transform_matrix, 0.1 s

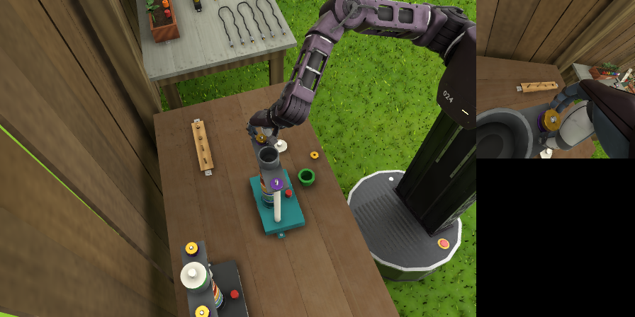R 608 -184 294, 0 0 -100, 46 -89 0, 39, tips 12 13 105, 20 65 105, 5 66 105, -8 34 51, -18 33 46. Base. Camera 826 369 1099, -13 -54 -83, -91 39 -10
matrix: 0.890 0.457 -0.003 0.608 0.457 -0.890 0.000 -0.184 -0.003 -0.001 -1.000 0.294; gripper: 0.039; thumb: 0.012 0.013 0.105; index: 0.020 0.065 0.105; middle: 0.005 0.066 0.105; ring: -0.008 0.034 0.051; little: -0.018 0.033 0.046
base: 0.000 0.000 0.000

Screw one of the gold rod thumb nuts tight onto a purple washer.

matrix: 0.599 0.800 -0.012 0.607 0.800 -0.599 0.001 -0.185 -0.006 -0.010 -1.000 0.294; thumb: 0.013 0.014 0.105; index: 0.020 0.064 0.105; middle: 0.005 0.064 0.105; ring: -0.008 0.034 0.053; little: -0.018 0.033 0.047
